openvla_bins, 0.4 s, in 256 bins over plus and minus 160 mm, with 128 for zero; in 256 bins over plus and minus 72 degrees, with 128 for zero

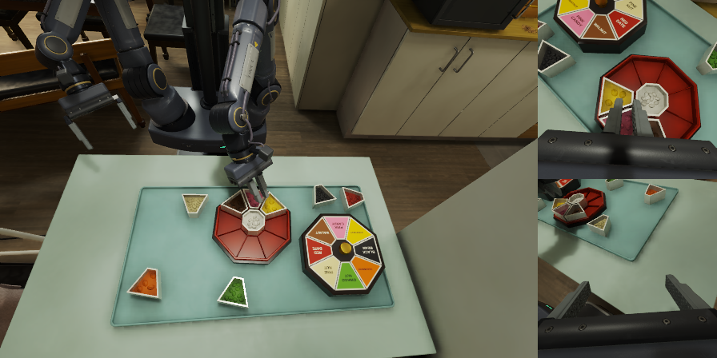R -428 -121 698, 42 85 32, -78 52 -34, 110. L -20 44 687, 31 81 50, -72 55 -43, 14. Base. Camera 1479, 10 -53 -84

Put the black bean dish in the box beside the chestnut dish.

129 128 128 128 128 128 255 189 117 143 125 149 163 32 128 128 128
